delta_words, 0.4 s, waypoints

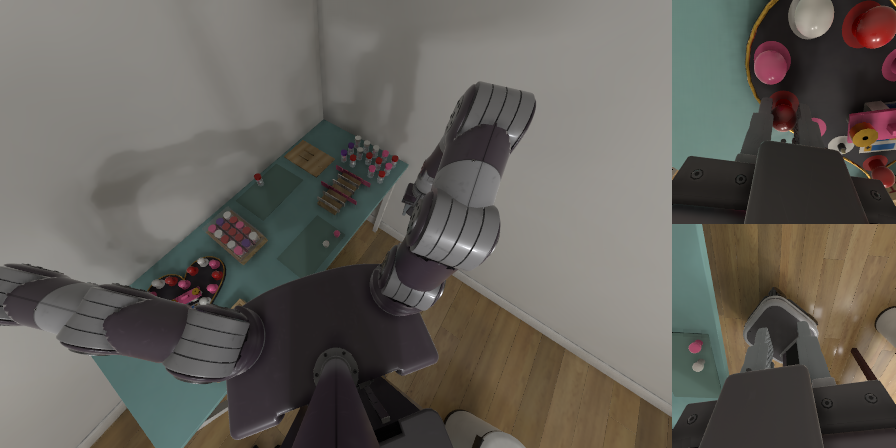R 263 684 391, 0 100 0, 92 0 -39, 28. L -662 845 96, 0 100 0, 98 0 19, 25. Base. Head -17 63. Camera 888, 0 89 45, 100 0 0

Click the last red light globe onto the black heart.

R right 2 tipaway 0 L right 1 down 14 near 1 tipaway 0 close 25 B500500500
